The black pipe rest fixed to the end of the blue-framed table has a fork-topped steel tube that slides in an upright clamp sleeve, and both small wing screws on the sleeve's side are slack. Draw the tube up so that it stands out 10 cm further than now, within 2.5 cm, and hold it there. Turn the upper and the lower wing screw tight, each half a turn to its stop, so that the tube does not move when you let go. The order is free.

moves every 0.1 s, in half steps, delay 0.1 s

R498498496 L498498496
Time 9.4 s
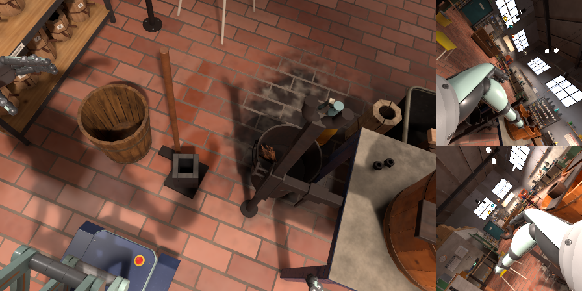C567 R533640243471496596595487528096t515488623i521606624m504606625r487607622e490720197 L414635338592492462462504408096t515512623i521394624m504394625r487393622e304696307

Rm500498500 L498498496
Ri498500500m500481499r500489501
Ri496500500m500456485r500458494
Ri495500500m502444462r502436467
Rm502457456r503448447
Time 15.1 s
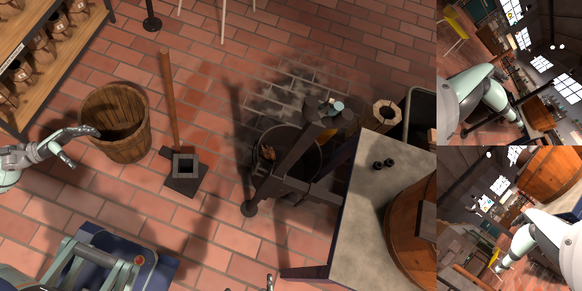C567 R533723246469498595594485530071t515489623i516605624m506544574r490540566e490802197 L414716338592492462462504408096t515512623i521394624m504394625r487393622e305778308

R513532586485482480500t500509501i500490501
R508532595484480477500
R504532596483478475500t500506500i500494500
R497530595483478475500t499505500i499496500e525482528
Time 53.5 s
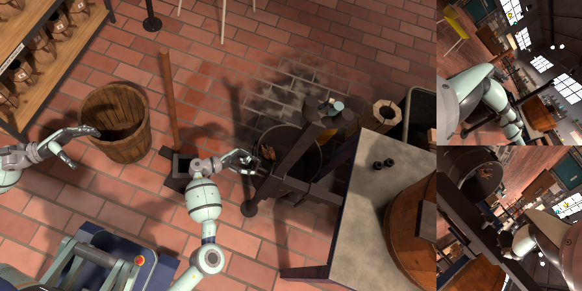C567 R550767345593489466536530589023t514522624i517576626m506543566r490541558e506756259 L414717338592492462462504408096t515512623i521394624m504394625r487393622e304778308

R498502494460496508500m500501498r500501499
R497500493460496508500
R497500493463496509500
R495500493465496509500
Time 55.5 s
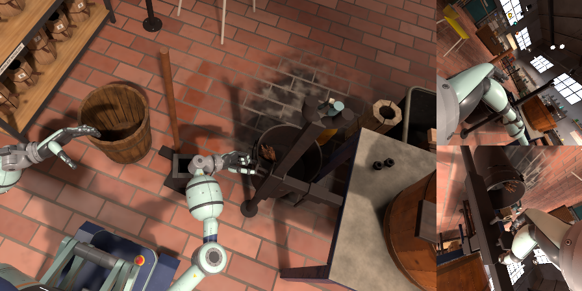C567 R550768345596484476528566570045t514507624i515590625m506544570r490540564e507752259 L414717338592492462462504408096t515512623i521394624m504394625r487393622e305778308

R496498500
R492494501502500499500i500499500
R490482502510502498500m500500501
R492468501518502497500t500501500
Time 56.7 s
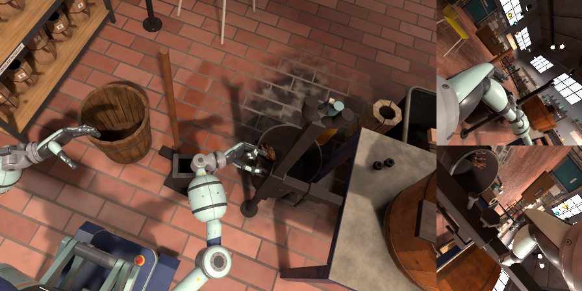C567 R553750344594491466535526590044t515506624i515588625m506543574r490540566e510749257 L414717338592492462462504408096t515512623i521394624m504394625r487393622e305778308

R543492479530502494500
R539498479528502495500e504504494
R532498484523502497500
R525498487516502497500
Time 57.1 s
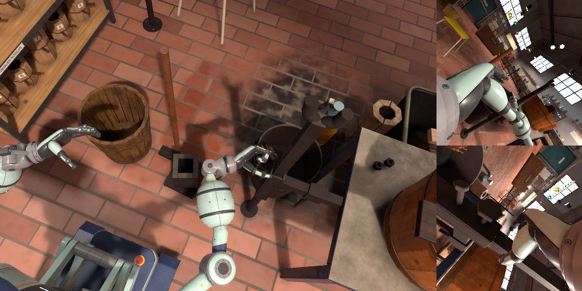C567 R562750340593495463537506593044t515506624i515588625m506543574r490540566e513749253 L414717338592492462462504408096t515512623i521394624m504394625r487393622e305778308

R512498493510500498500
R502498495504500498500
hold
hold
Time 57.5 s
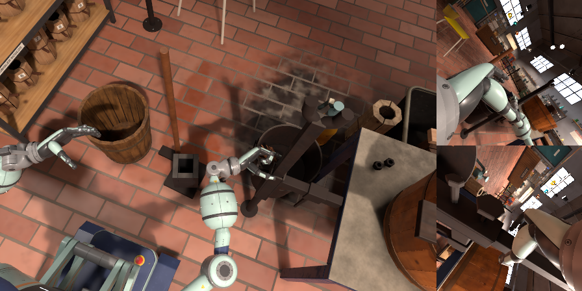C567 R565749339593497463537500593044t515506624i515588625m506543574r490540566e514749251 L414717338592492462462504408096t515512623i521394624m504394625r487393622e305778308

Rt501502500i500498500
Rt501505500i500495500
Rt500505500
Rt500505500i500495500
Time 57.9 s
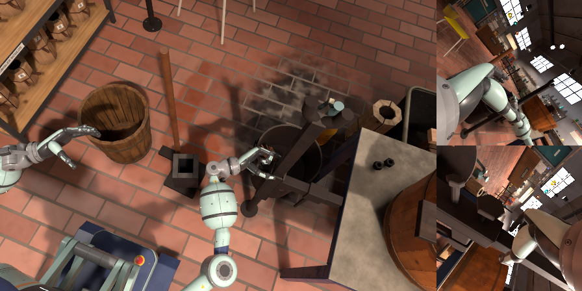C567 R564750339593497463537500593040t515509624i515585625m506543574r490540566e514749251 L414717338592492462462504408096t515512623i521394624m504394625r487393622e305778308

Rt500504500i500495500
Rt500504500i500495500
Rt500503500i500495500
Rt500503500i500495500
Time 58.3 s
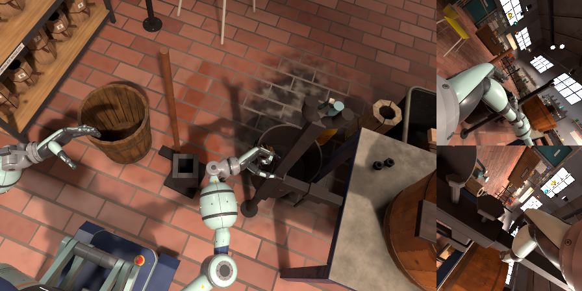C567 R564750339593497463537500593032t515514624i515579625m506543574r490540566e514749251 L414717338592492462462504408096t515512623i521394624m504394625r487393622e305778308

Rt500504500i500495500
Rt500504500i500495500
Rt500504500i500499500
Rt500504500i500501500
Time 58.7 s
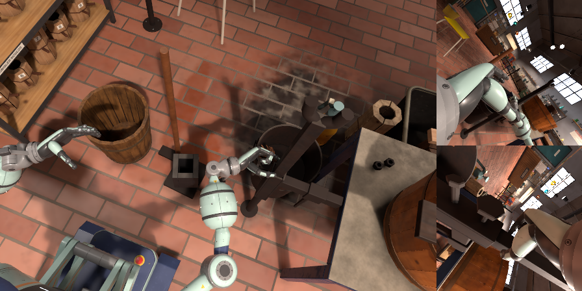C567 R564750339593497463537500593026t515518624i515574626m506543574r490540566e514749251 L414717338592492462462504408096t515512623i521394624m504394625r487393622e305778308

Rt500504500i500501500
Rt500504500
Rt500504500
Rt500504500
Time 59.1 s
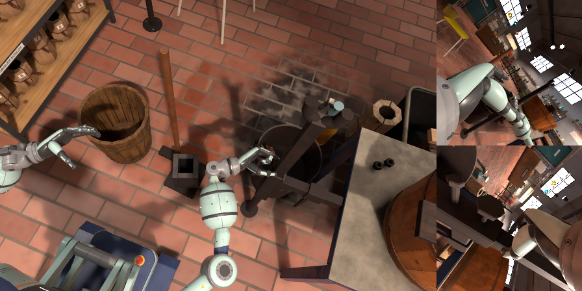C567 R564750339593497463537500593022t515523624i515575626m506543574r490540566e514749251 L414717338592492462462504408096t515512623i521394624m504394625r487393622e305778308

hold
Rt500505499i500493499
Rt501519495i502479495m500500497r500500498
Rt503532488i504467489r500500497
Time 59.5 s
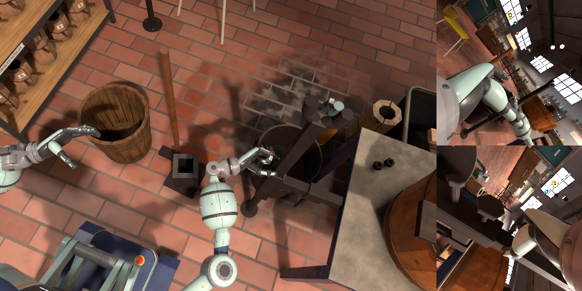C567 R564750339593497463537500593019t515525624i515574625m506543574r490540566e514749251 L414717338592492462462504408096t515512623i521394624m504394625r487393622e305778308

Rt504535485i505464486m500500497
R499492498t504536485i506464486m500500497r500500497
R499488498m500500497r500500497
R499486498m500500497
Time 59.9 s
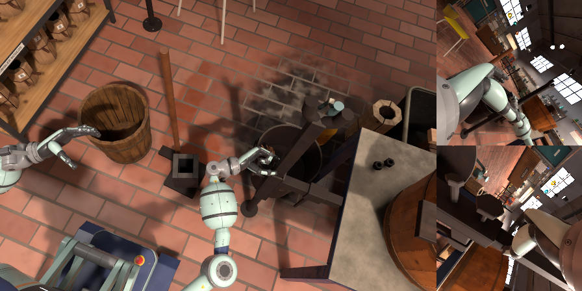C567 R564749339593497463537500593017t516526624i516572625m506543570r490540562e514749251 L414717338592492462462504408096t515512623i521394624m504394625r487393622e305778308

R499478498m500500497r500500497
R498472496
R498470496t502536485m500500497r500501497
hold
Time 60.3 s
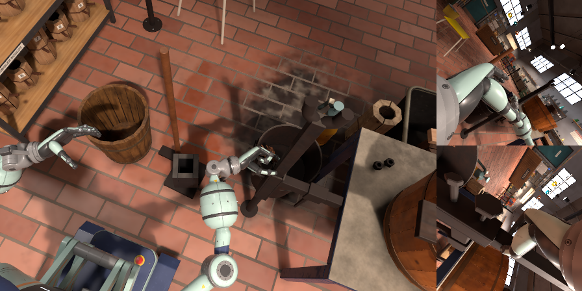C567 R564748339593497463537501593017t520526624i514572625m507543567r490541559e514749251 L414717338592493462462504408096t515512623i521394624m504394625r487393622e305778308

Rt497536485m500500497r500501498
hold
Rt498536485m500501498r500501499
hold
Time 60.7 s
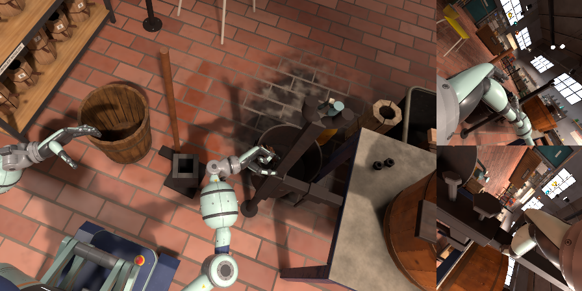C567 R564748339593497463537502593017t521526624i514572625m507544564r490542557e514748251 L414717338592493462462504408096t515512623i521394624m504394625r487393622e305778308

R501476497
R503472497
R503468497
R502470495
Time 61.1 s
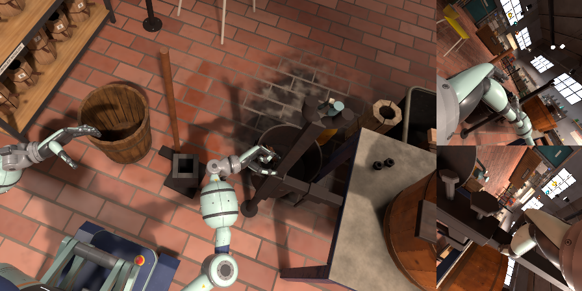C567 R565747339593497463537501593018t524525624i514571625m507544563r490542556e514748251 L414717338592493462462504408096t515512623i521394624m504394625r487393622e305778308

R500474496
R500472496
hold
hold
